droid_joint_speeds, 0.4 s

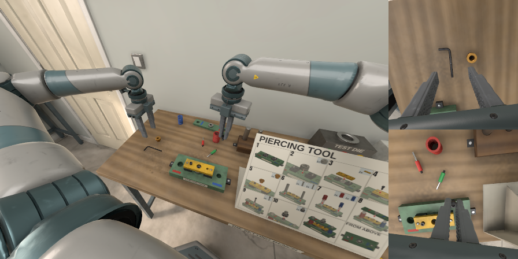R joints 104 -1 -92 89 -76 88 -88, 524 139 1043, 1 0 -100, -5 -100 0, 10. L joints -29 98 32 124 97 -88 -40, 421 481 990, 0 0 -100, 98 21 0, 60. Torso joints 687. Base. Head 31 41. Camera 127 47 1419, 64 38 -66, 51 -86 0

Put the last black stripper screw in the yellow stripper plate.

[-0.16, -0.09, -0.06, 0.45, -0.19, -0.12, -0.74, 1.00, 0.00, 0.01, 0.00, 0.00, 0.00, 0.01, 0.00, 0.53, 0.001, 0.000, 0.000, 0.000, 0.00, 0.00]
